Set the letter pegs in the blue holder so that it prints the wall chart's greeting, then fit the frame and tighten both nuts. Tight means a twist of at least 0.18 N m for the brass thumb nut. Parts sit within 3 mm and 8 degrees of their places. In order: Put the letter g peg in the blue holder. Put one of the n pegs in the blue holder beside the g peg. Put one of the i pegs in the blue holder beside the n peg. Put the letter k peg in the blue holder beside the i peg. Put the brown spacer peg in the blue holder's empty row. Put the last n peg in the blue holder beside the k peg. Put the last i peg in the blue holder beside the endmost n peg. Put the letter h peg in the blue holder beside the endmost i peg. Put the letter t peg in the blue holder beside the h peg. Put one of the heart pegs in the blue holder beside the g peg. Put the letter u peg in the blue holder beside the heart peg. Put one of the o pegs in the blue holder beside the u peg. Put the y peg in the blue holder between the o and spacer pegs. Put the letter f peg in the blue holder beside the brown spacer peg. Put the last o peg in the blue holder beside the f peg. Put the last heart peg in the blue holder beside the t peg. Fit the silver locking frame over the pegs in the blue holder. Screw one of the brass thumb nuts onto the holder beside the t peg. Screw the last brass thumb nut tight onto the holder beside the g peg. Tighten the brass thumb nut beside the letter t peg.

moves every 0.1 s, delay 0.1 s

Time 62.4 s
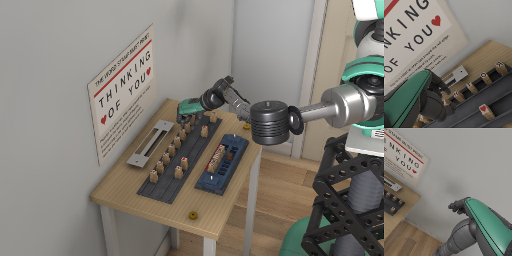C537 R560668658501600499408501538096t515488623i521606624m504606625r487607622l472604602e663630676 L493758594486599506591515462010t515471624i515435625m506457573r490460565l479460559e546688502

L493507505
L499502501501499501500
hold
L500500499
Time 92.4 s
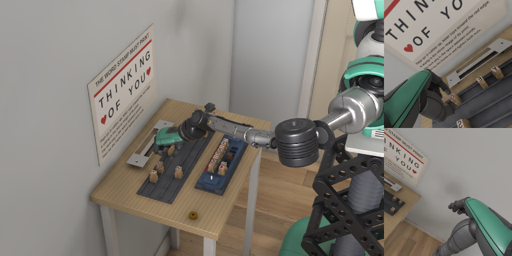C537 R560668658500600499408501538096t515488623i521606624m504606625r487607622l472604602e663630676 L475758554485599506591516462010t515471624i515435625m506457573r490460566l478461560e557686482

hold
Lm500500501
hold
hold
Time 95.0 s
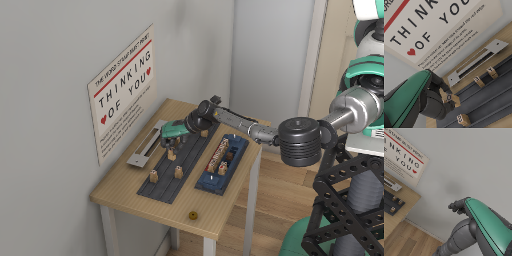C537 R560668658501600499408501538096t515488623i521606624m504606625r487607622l472604602e663630676 L485751555486599500592513462002t514465623i517440625m507457567r490460559l479461554e561684478

L558500505493500496500t503487496i501513496m500500497r500499498
L558500505493500496500t502487496i501512496m500499498r500499498l500499499
L556503505493500497500t502488496i501511496l500499499
L553509504493500497500t502490497i501510497m500499499r499499499
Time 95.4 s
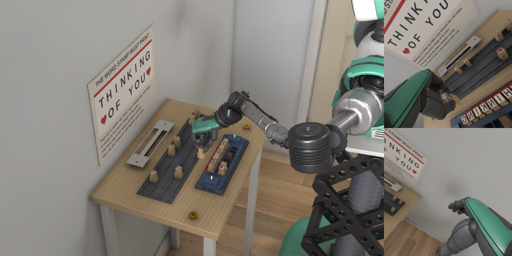C537 R560668658501600499408501538096t515488623i521606624m504606625r487607622l472604602e663630676 L511751557491599490592505461003t516466624i516440625m507456563r490459557l478459552e566685473

L540516503495500497500i501509497r499498499l500499499e496501504
L521522502t501490497e493501508
L506520501499500499500
L501512500
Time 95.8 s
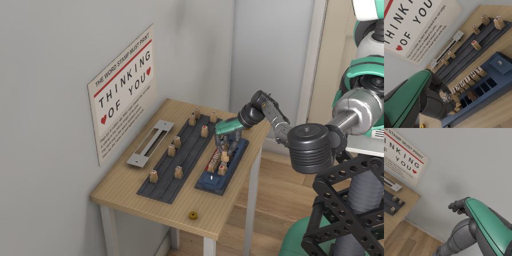C537 R560668658500600499408501538096t515488623i521606624m504606625r487607622l472604602e663630676 L525758558493599484592500461003t516466624i516440625m507455563r490457556l478458551e564686475

hold
hold
L500501500499502498500
L499503501498504497500
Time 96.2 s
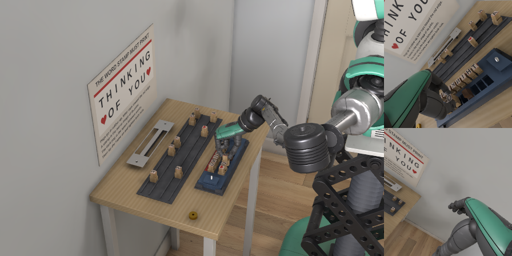C537 R560668658501600499408501538096t515488623i521606624m504606625r487607622l472604602e663630676 L525760558493598484592500461003t516466624i516440625m507455563r490457556l478458551e563686475

L498503502498504498500
L498502502
L499503499505500501500
L501505495511499502500
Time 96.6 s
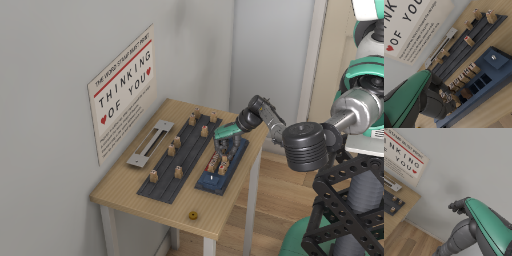C537 R560668658501600499408501538096t515488623i521606624m504606625r487607622l472604602e663630676 L524761558495598482590497457003t516466624i516440625m507455563r490457556l478458551e563686475

L503507492515499503500
L503508492515500504500
L502505495
L501502498504500501500
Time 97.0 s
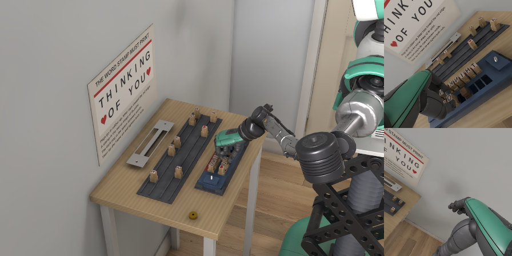C537 R560668657500600499408501538096t515488623i521606624m504606625r487607622l472604602e663630676 L525764556491600501590509458003t516466624i516440625m507455563r490457556l478458551e573689467

hold
hold
hold
Lt500495499i501505499
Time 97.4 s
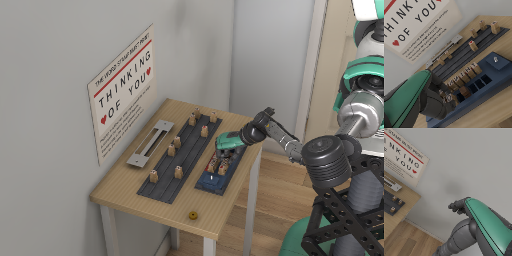C537 R560668658501600499408501538096t515488623i521606624m504606625r487607622l472604602e663630676 L525764556491600503590510458003t516466624i516440625m507455563r490457556l478458551e574689467

Lt499500500i500501500
Lt500501500i500499500
Lt500501500i500498500
Lt501502500i500498500
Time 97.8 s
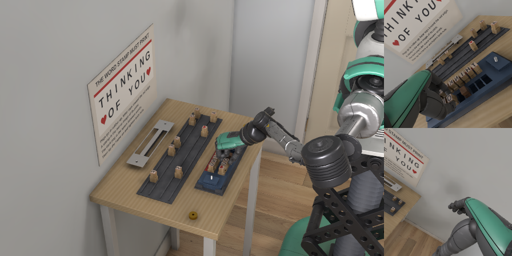C537 R560668658500600499408501538096t515488623i521606624m504606625r487607622l472604602e663630676 L525764556491600503590510458006t516468624i516439625m507455563r490457556l478458551e574689467

hold
Lt500501500
Lt499501500m500501505r500502504l501502504
L500495500t499502500i500499500m500501504r500501504l500501503
L500485500m499501508r500502507l501502506
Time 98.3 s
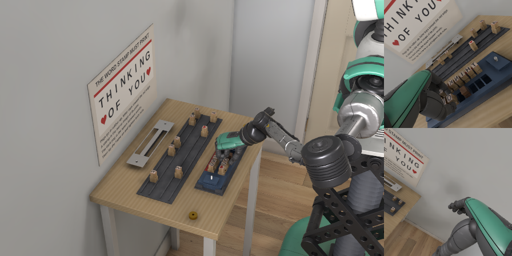C537 R560668658501600499408501538096t515488623i521606624m504606625r487607622l472604602e663630676 L525763556491600503590510458008t516470624i516437625m507456566r490458559l478459553e574689467

L497479502r500501504l500501503
L493480505i499499500r500500503l500500503
L484487513m500500502r500500502l500500502
L472494521500500501500m500500502r500500502
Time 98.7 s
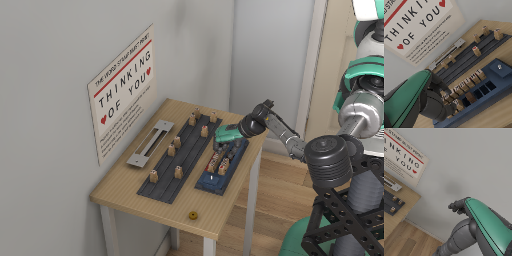C537 R560668658500600499408501538096t515488623i521606624m504606625r487607622l472604602e663630676 L522756558491600503590510458010t515471624i515435625m506457571r490459563l478460557e572688467

L463499529501499502500m500500502r500500502e463491531
L459500532m500500502r500500502l501500501e463490535
L458500532502499503500m500499502e467493536
L458500532502499503500r500501501e470496538
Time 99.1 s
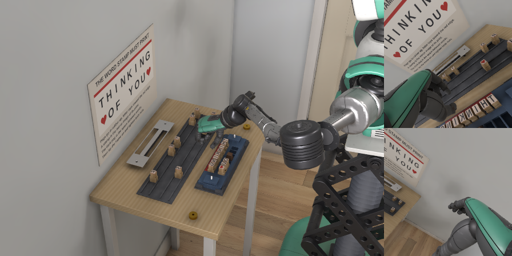C537 R559668658501600499408501538096t515488623i521606624m504606625r487607622l472604602e663630676 L508756569489599503591511459010t515471624i515435625m506457573r490459565l478460559e561685477

L458501532502498503500l500501501e473497538
L458500532502498503500e476499539
L464504527
L474510520501499502500
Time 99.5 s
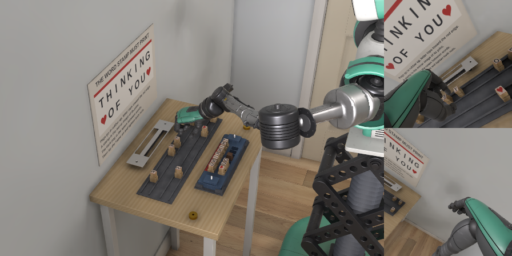C537 R560668658500600499408501538096t515488623i521606624m504606625r487607622l472604602e663630676 L490757583486599506591515462011t515471624i515435625m506456574r490460566l478461560e548684496

L485512511501500502500
L494508504
hold
hold
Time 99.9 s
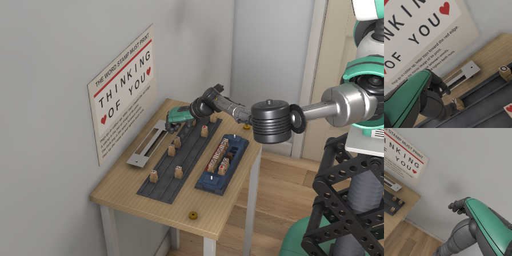C537 R560668658501600499408501538096t515488623i521606624m504606625r487607622l472604602e663630676 L486760586484599506591517462011t515471624i515435625m506456574r490460566l478461560e547686500

hold
L500506500500499500500
L500511500
L501513500
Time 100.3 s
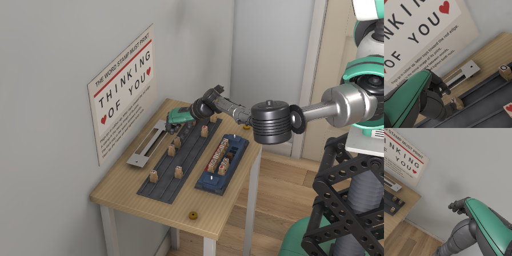C537 R560668658500600499408501538096t515488623i521606624m504606625r487607622l472604602e663630676 L486762586484599506591517463011t515471624i515435625m506456574r490460566l478461560e546687501

L500511500
L500507500
hold
hold
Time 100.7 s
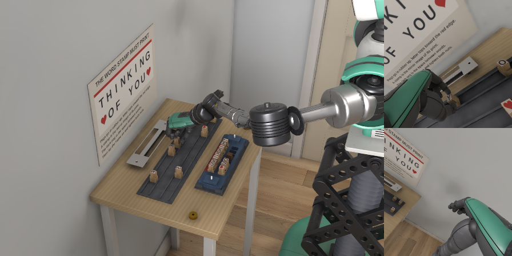C537 R560668658501600499408501538096t515488623i521606624m504606625r487607622l472604602e663630676 L486765586484599506591517463011t515471624i515435625m506456574r490460566l478461560e546689501

Lt499498500i500503500
Lt500497499i501503499
Lt501487496i502513496m500500498r500500498l501499498
Lt500497500i500503500m500500499r501500500l501500500
Lt500492498i501509498m500500499r500500499l500500499
Lt502481493i504519492m500500497r500500497l500500498
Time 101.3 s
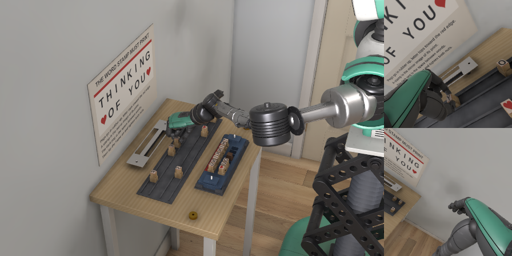C537 R560668658501600499408501538096t515488623i521606624m504606625r487607622l472604602e663630676 L486765586484599506591517463005t515467624i515439625m506456573r490460565l479461559e546689501

L500498500t503473488i505527487l501500497
L500487500t503476490i504524489m500500497r500500497l501499497
L502474499t503476490m500500497r500500497l501499498e502486495
L509466494498500499500i503523490m500500497l500500498e505481489
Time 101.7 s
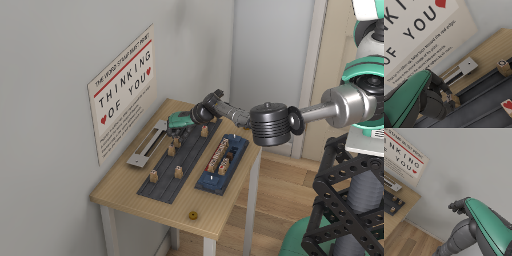C537 R560668658501600499408501538096t515488623i521606624m504606625r487607622l472604602e663630676 L486764586484599506591517463002t515466623i517441624m506456570r490460562l479461556e546688501

L520467488496500498500t504478492i504521492m500500497r500500497l500500498e508481484
L532478481494500497500t503481493i503519493m500500497l500500498
L541491476494500496500t503483494i500517493m500500497r500499497l500499498
L546500473494500495500t504487496i498514494m500500497l500499498
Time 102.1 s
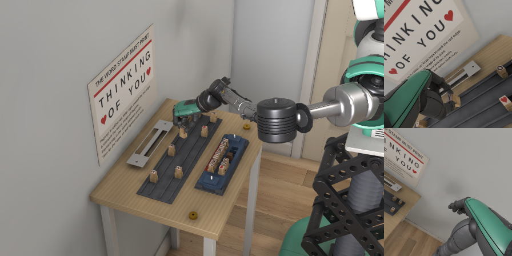C537 R560668658501600499408501538096t515488623i521606624m504606625r487607622l472604602e663630676 L493751582486599502591514462002t514465623i520441625m506456567r490460559l479460554e549681494

L547501472493500496500t504490497i500510496
L547501472493500496500t504491497i500508497m500499498r500499499l500499499e518499474
L546501473493500496500t502492498i500506498l500499499e518498476
L543506475494500496500t501489497i501509497r500499499
